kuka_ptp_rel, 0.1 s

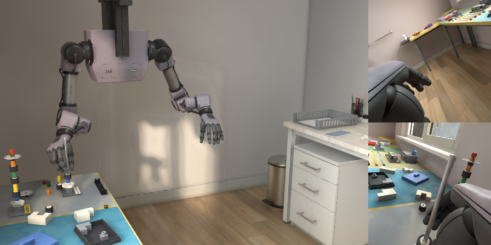R joints -4 8 111 -16 -59 59, 506 -351 861, 42 15 -90, 67 -72 19, 31, tips 14 23 124, 22 69 125, 5 69 125, -11 40 66, -27 38 59. L joints -23 27 130 20 -53 19, 402 307 862, 21 -17 -96, -97 4 -22, 96, tips 15 12 123, 26 -105 124, 5 -106 125, -16 -106 122, -40 -102 103. Torso joints 525. Base. Camera 2037 -574 1379, -88 41 -22, 42 91 0

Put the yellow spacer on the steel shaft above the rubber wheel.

R: PTP_REL {A1 -2.90, A2 4.80, A3 3.22, A4 3.76, A5 -0.76, A6 4.06}
R: GRIP(29.0)
L: PTP_REL {A1 -0.05, A2 -0.22, A3 0.06, A4 -0.07, A5 -0.08, A6 -0.13}
